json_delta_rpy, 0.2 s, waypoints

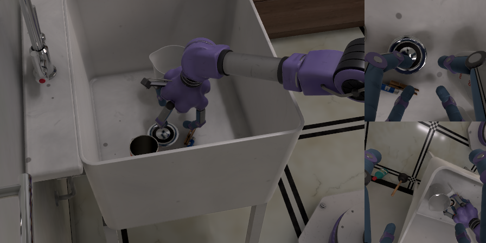R 709 -204 393, 0 0 -100, -20 98 0, 195, tips 0 -110 179, 109 0 179, 0 109 179, -109 0 179. L 704 110 58, 28 -7 -96, 92 -29 28, 70, tips 0 45 179, 45 0 179, 0 -44 179, -45 0 179. Camera 329 986 1233, 23 -57 -79, -92 -38 1

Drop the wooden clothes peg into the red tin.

{"right": {"position": {"x": 0.1, "y": 0.0, "z": -0.1}}, "left": {"position": {"x": -1.9, "y": 0.6, "z": -0.2}, "rotation": {"roll": 0.1, "pitch": 0.6, "yaw": -0.2}, "grip": 0.37, "thumb": {"thumb_x": 0.0, "thumb_y": 3.0, "thumb_z": 0.0}, "index": {"index_x": 3.0, "index_y": 0.0, "index_z": 0.0}, "middle": {"middle_x": -0.1, "middle_y": -3.2, "middle_z": 0.1}, "ring": {"ring_x": -3.1, "ring_y": 0.0, "ring_z": 0.0}}}
